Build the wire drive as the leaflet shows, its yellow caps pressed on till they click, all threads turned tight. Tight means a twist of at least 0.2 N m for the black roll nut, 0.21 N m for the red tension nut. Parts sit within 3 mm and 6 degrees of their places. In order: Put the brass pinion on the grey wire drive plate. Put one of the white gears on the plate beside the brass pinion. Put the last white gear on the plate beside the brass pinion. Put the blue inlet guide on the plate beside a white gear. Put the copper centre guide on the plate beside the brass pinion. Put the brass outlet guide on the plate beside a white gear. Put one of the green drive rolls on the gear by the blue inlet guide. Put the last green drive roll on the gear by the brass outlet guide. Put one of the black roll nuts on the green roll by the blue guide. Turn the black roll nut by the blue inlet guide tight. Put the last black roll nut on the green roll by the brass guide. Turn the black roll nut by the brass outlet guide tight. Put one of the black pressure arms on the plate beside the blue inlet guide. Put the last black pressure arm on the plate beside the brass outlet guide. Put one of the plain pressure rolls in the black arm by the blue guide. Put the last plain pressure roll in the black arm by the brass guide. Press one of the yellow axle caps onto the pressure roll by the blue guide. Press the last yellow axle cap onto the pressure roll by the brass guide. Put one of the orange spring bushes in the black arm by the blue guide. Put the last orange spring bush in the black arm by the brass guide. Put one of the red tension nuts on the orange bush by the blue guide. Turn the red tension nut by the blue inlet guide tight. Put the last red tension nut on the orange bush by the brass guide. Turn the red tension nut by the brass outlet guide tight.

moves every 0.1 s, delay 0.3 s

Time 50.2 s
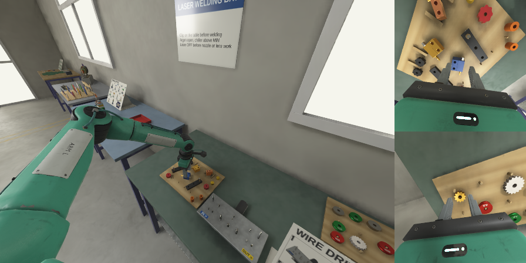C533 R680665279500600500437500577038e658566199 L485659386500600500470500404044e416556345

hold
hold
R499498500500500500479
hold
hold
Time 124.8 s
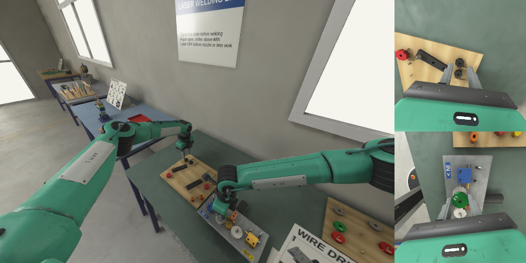C534 R524649323500600500554500584039e607556302 L481659420500600500562500579036e432570347

R500504499
R500504499
R500504499
R500504499
R500504499
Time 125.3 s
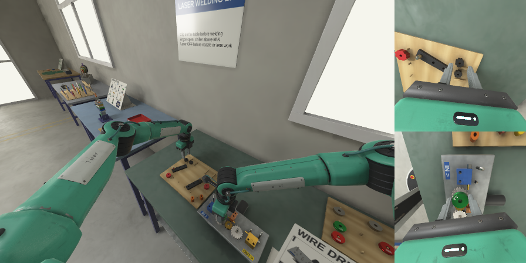C534 R524652323500600500554500584039e607558302 L481658420500600500562500579036e432570347

R500504499e498502501
R500504499e498502501
R500504499e498503501
R500503499
hold
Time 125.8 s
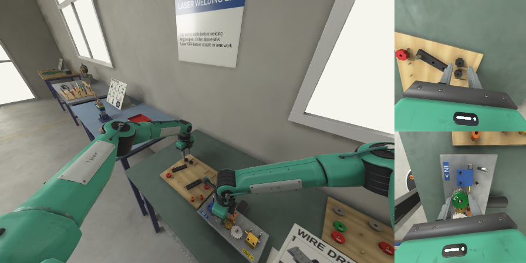C534 R524655323500600500554500584039e606560303 L481658420500600500562500579036e432570347

R500500499 L500499498
hold
hold
R500500499500500500510
R500500499500500500506
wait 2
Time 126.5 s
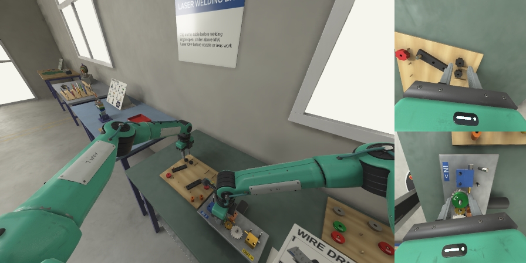C534 R524656323500600500554500584039e606561303 L481659420500600500562500579036e432570347

hold
R501499498
hold
hold
R500498499
R500488499
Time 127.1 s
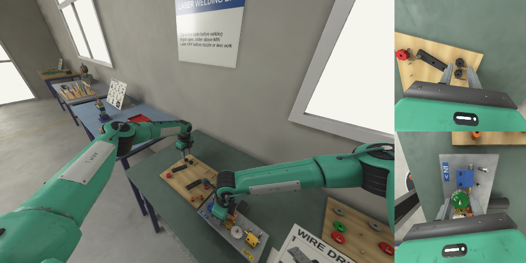C534 R524656323500600500554500584045e606561303 L481659420500600500562500579036e432570347

R502477499
R516475498500504500500
R533479497500509500500
R545489498500511500500
R550498498500511500500e537495474
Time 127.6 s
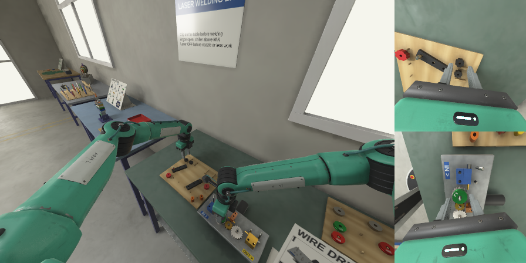C534 R525650323500600500555500584045e607558302 L481659420500600500562500579036e432570347

R552502498500512500500e535497472
R551503498500512500503e534499470
R551503497500512500500
R551502497500512500500
R551503497500512500500
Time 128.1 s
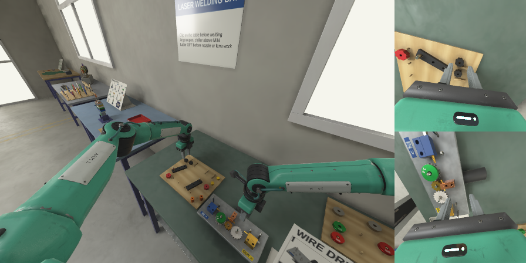C534 R551647323500600500571500570045e626553289 L481659420500600500562500579036e432571347

R551503498500512499500e524502468
R551503498500512499500e521500469
R550502498500512500500e520501468
R551502498500512500500e516502471
R551503498500512499500
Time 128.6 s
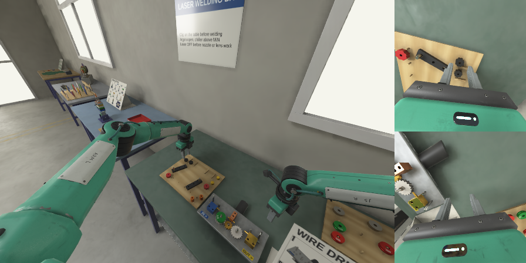C534 R579649322500600500586500552048e643553269 L481658420500600500562500579036e431570347

R551502498500512499500
R550502498500512499500
R550503498500512500500
R550502498500512500500e507501480
R550502498500512499500
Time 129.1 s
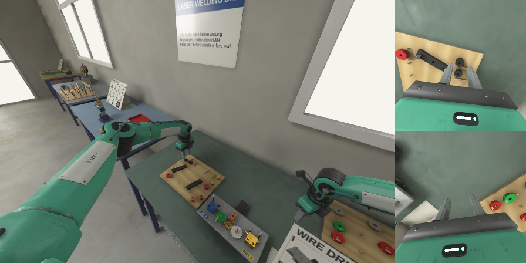C534 R608651321500600500595500531048e652555251 L481659420500600500562500579036e431571347

R549502498500511499500
R549502498500511500500
R547503498500511500503
R537507498500509499500
R525511499501507499500e499503505
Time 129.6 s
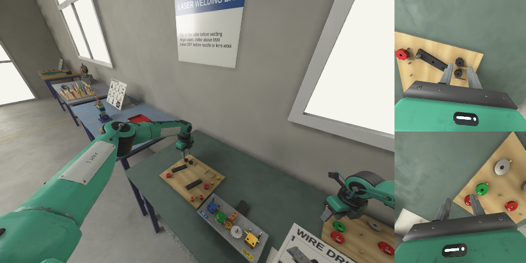C534 R636653320500600500600500508048e656557239 L481659420500600500562500579036e431571347

R512512499501504499500
R502509500
R499505499
R499500499500500500500
hold
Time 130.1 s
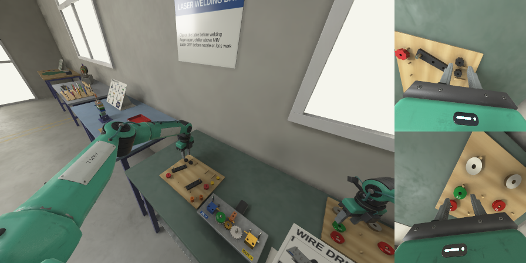C534 R651659319500600500600500495051e657559236 L481659420500600500562500579036e431571347

hold
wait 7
R497498500
hold
hold
R499499499
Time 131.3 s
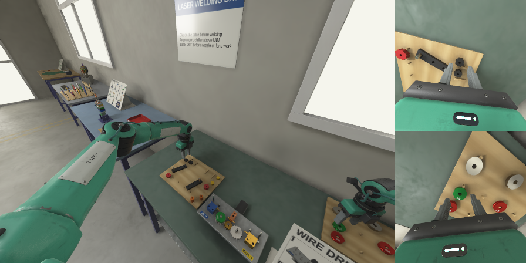C534 R651659319500600500600500495051e657560237 L481659420500600500562500579036e431571347

hold
R499500499
R499506499
R500514499
R500517499
R499515500
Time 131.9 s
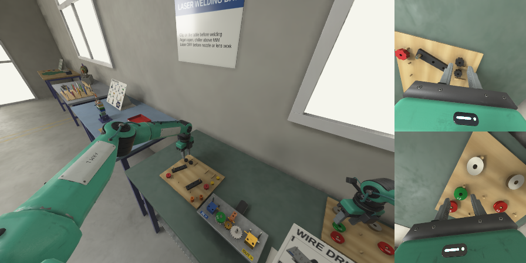C534 R650660320500600500600500495051e657560237 L481659420500600500562500579036e431571347

R499512499
R499509499
R498505499
hold
R499498499
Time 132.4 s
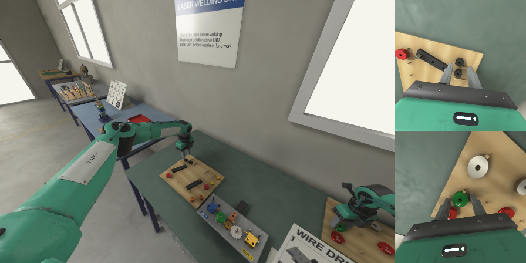C534 R651669319500600500600500495051e656563240 L481659420500600500562500579036e431571347

R499498499500500499477
hold
R499499499500500500500
hold
R499497499
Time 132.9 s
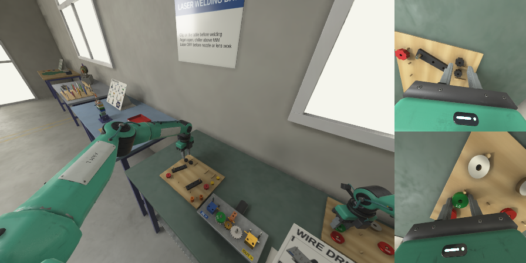C534 R651670319501600500600499495039e656564240 L481659420500600500562500579036e431571347

R497488499500499500500
R493478500500498500500
R477476499500495500500
R461480499500491500500e498490506
R452485500500490500500
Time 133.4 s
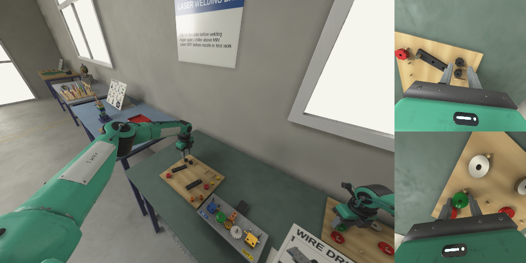C534 R650666319500600500600500496039e656563239 L481659420500600500562500579036e431571347

R449489500500490500500
R449491499500489500500
R450490500500489500500e493495521
R450490500500489500500e491493525
R449490499500489500500
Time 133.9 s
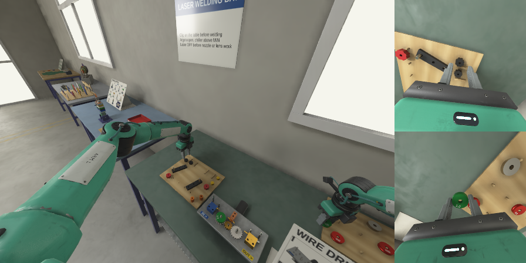C534 R628658320500600500599500513039e656559241 L481659420500600500562500579036e431571347

R449491499500490500500
R449491499499490500500
R450491499499489500500e485496531
R450491498500489501500e483496531
R450490497500490501500e481497531
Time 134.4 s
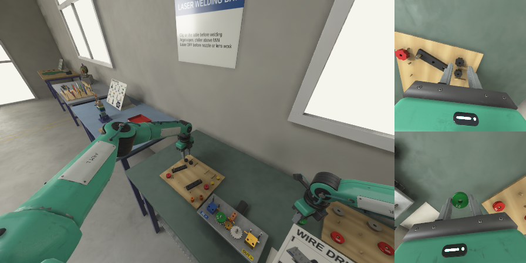C534 R600654320501600500594499533039e652556253 L481659420500600500562500579036e431571347

R450490496500490500500e480496532
R450491495500489500500e477497533
R450491493500489500500e476496532
R450491490500489500500e474497531
R451490489500490501500e473498529
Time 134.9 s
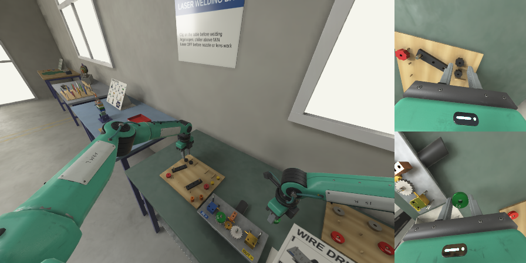C534 R573649319501600500586500552039e643554269 L481659420500600500562500579036e431571347

R453492486500490501500e473499527
R457492485500490500500
R466499487500492500500
R475507491500494500500
R487510495
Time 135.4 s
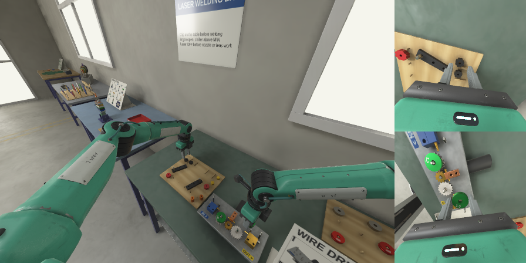C534 R546644314500600500573500568039e628551286 L481659420500600500562500579036e432570347

R496509498
R501505499
R501501498
hold
hold
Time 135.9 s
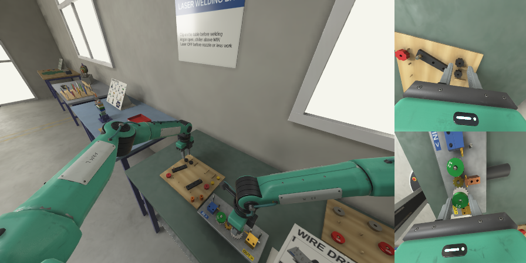C534 R537648311501600500568500573039e620554294 L481659420500600500562500579036e432570347

hold
hold
R501499499
hold
R501499499
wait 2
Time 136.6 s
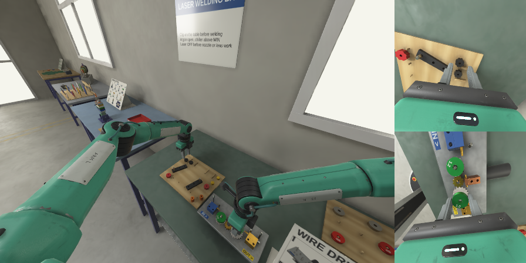C534 R537648311501600500568500573039e620555294 L481659420500600500562500579036e432570347

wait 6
R500501498
R500502498
R500503499
R501504499
R501505499
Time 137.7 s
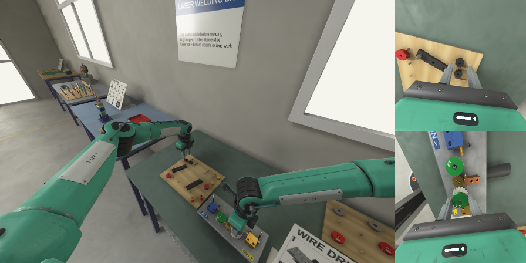C534 R538649311501600500568500573039e620555294 L481659420500600500562500579036e432570347

R500504499
R500504499
R500504499
R500504498
R500504498
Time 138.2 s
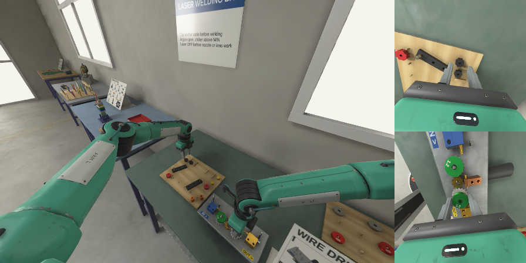C534 R538652311501600500568500573039e620557294 L481659420500600500562500579036e432570347

R500504499
R500504499
R500504499
R500504499
R500503499
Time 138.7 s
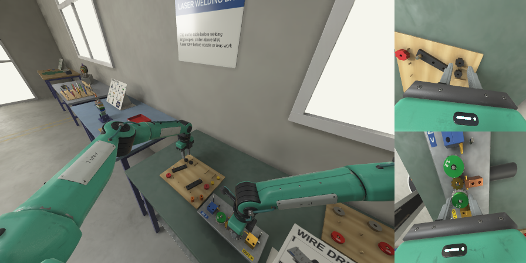C534 R538655311501600500568500573039e619559294 L481659420500600500562500579036e432570347

R500502499e499499501
hold
hold
hold
R500500498 L500507498
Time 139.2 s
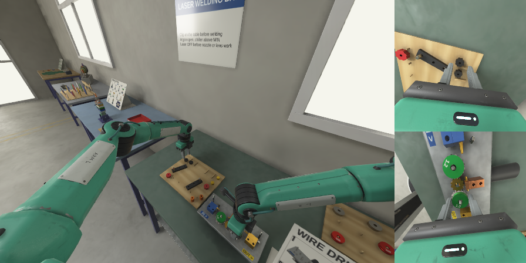C534 R538656311500600500568500573039e619559295 L481659420500600500562500579036e432570347

R501500497500500500510 L500515498
R501500496500500500506 L500517498
L499515497
L500512497
R500499499 L500509498
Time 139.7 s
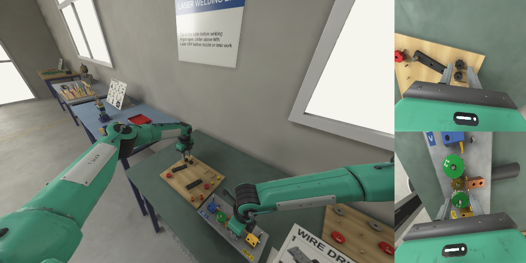C534 R538656310500600500568500573049e619559295 L481663420500600500562500579036e433573347

L500504499
R500497499501500501500 L500500499500499500477
R500486499
R503476500500499500500
R516475506500497500500
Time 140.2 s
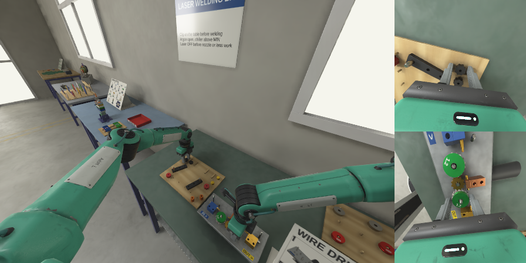C534 R538656310500600500568500573045e619559295 L481669420500600500561500579036e434577346

R531480514500496500500
R541490518500495500500
R546499519500494500500e526495475 L501496498
R548503517500494500500e524497475 L501486498
R548502516500494500500 L501475496
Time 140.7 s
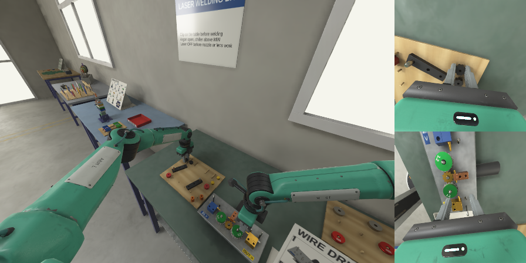C534 R547646315500600501565500576045e626553288 L481668420500600500561500579022e435577346

R549502513500494499500 L505470485500494499500e487479502
R550502511500494499500 L511471472499487500500e484474500
R550503509500494500500 L515478462499484500500e486476500
R551503508500494500503 L519486457499482500500
R551503507500494499500 L520490455499482500500
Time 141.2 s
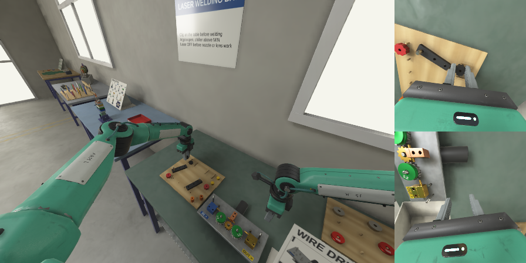C534 R574648323500600500555500583045e640552273 L483659415500600501555499583022e429570347

R551503507501495499500 L519490455499482500500
R550503506501495500500 L518490455499482500500e498485499
R550502505500494500500e508502484 L519490455499482500500e504485500
R551502506500494499500 L520490455499482500500e505487500
R550502507500494499500 L520490455499482500500e506488500
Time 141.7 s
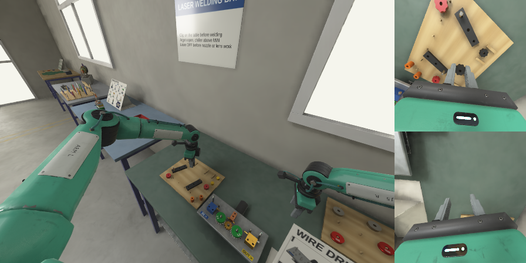C534 R602650328500600500546500589048e649554259 L493652393500600501525499597022e421559346

R550502506500494500500 L519490455499482500500e508488500
R550502506500494500500 L518491456499482501500
R550502505501494499500 L518490456499482501500
R550502506501494499500 L519490456500483500500
R549502506500494500500 L519490456500483500500e518490501
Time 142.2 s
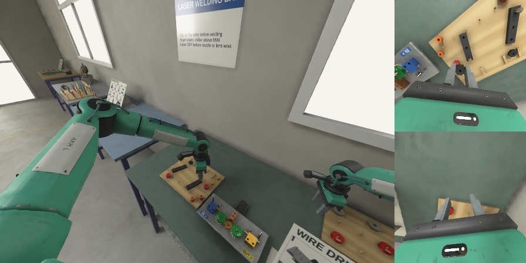C534 R631651332499600500535501594048e653555251 L504646368501600500490500600022e423550346

R545503505500494500503 L518490455499482500500e520488500
R535507504500496499500 L518490456499482500500
R524511503500497499500 L518491456499482500500
R511511502 L518493457500482500500
R502509500 L516499460500483500500
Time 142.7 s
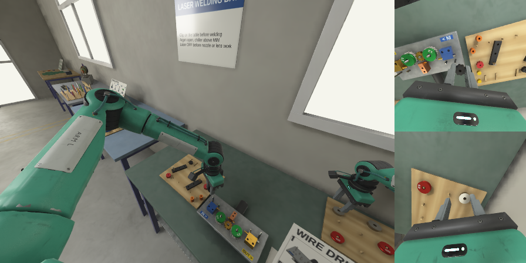C534 R658654335499600500524500597051e653559249 L515641344500600501458499591022e431543346

R499505499 L511510472500488499500
L505520485499493499500e516512502
L501519494
L499513498500499500500
hold
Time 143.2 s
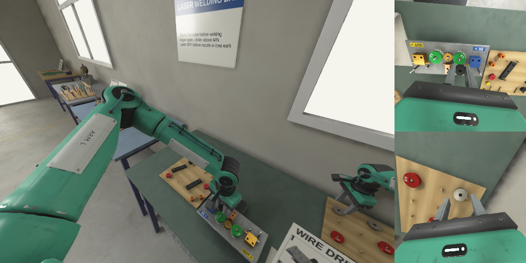C533 R662659336499600500522500597051e652563252 L523642325500600501434500575022e444541346

hold
L499499499
hold
hold
hold
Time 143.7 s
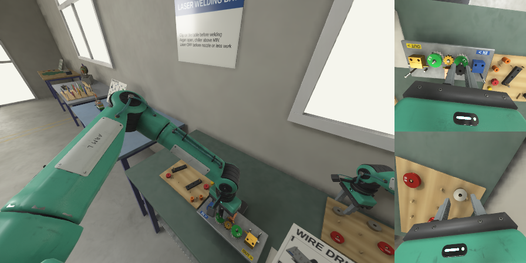C534 R662660336499600500523500597051e652563252 L524648325500600500433500574022e447545346

hold
R498498499
R497497499 L498500500
L497500500
hold
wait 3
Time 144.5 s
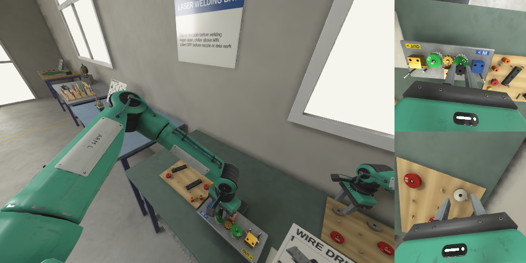C534 R662659336499600500523500597051e652563252 L523648325500600500433500574022e446545346

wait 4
L499500499
L499501499
L498503499
L498504499
L499504499
L499504499
L499505499
L498504499
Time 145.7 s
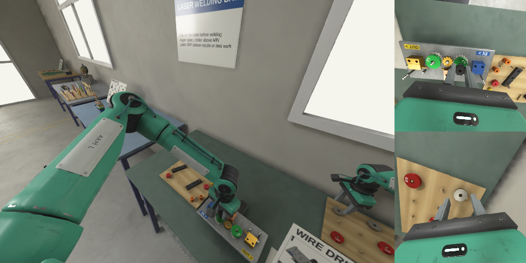C534 R662659336499600500523500597051e652563252 L523649325500600500433500574022e446546346

L498503500
L499502500
L499501499
hold
hold
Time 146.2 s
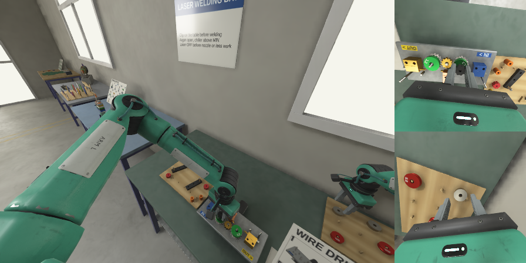C534 R662659336499600500523500597051e652563252 L523652325500600500433500574022e447548347

L499499499500522500500
L499499499500544500500e501498500
L499499499500551500500
L499499499501551500500e502499500
L499499499500552499500
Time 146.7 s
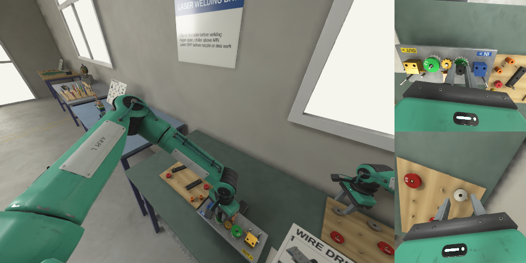C534 R662659336499600500523500597051e652563252 L523652325500600500443500582022e447548347

L499499499500552499500e503499499
L499499498501552499500
L499499498500552499500
L499499498500552499500e501501500
L499499498500552499500
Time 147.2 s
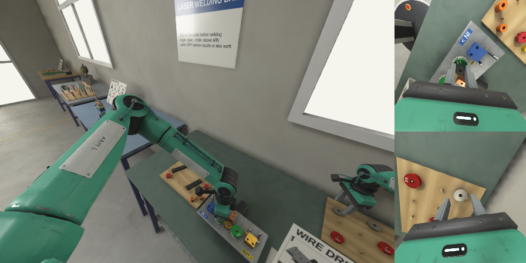C534 R662659336499600500523500597051e652563252 L523652325500600500537500593022e448547346

L499499498500551499500e501501500
L498499498500551499500
L498499498500552499500e500501500
L498499497500552499500
L498499497500552499500e501501500
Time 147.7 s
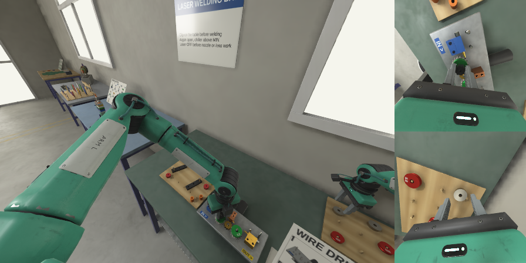C534 R662659336499600500523500597051e652563251 L523652325500600500598500520022e448546346

L498499498500552499500
L497499498500552499500e500502500
L497499498500552499500
L497499498500552500500e500500500
L497499498500548500500
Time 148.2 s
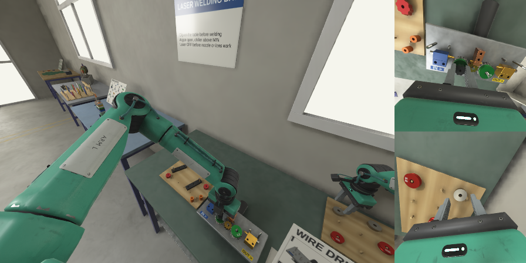C534 R662659336499600500523500597051e652563251 L523653325500600501570501429022e449546346

L497499498500529500500
L497499499499510500510
L497499499499502500509
hold
hold
